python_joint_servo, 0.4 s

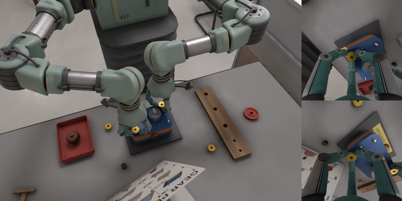R joints 95 31 -102 104 -118 96 113, 484 -125 92, 1 0 -100, -37 93 0, 21, tips 0 -19 146, 16 8 145, -15 9 145. L joints 89 14 -95 108 -125 104 66, 416 -5 92, 0 0 -100, 100 6 0, 21, tips 0 18 145, 17 -10 146, -16 -9 145. Torso joints 314. Base. Camera 864 -162 763, -57 15 -80, 31 95 -5
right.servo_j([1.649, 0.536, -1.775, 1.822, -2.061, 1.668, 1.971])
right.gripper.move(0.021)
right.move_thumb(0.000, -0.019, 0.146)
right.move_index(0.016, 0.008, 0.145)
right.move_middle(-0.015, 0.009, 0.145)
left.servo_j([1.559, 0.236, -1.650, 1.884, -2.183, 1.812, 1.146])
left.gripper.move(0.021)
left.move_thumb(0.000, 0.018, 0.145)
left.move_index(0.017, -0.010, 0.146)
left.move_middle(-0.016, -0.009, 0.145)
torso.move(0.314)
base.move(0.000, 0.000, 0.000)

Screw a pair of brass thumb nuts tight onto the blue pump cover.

right.servo_j([1.651, 0.536, -1.774, 1.818, -2.055, 1.668, 1.938])
right.gripper.move(0.023)
right.move_thumb(0.000, -0.020, 0.146)
right.move_index(0.017, 0.008, 0.145)
right.move_middle(-0.016, 0.010, 0.145)
left.servo_j([1.559, 0.235, -1.649, 1.879, -2.182, 1.814, 1.166])
left.gripper.move(0.024)
left.move_thumb(0.000, 0.019, 0.145)
left.move_index(0.018, -0.010, 0.146)
left.move_middle(-0.017, -0.010, 0.145)
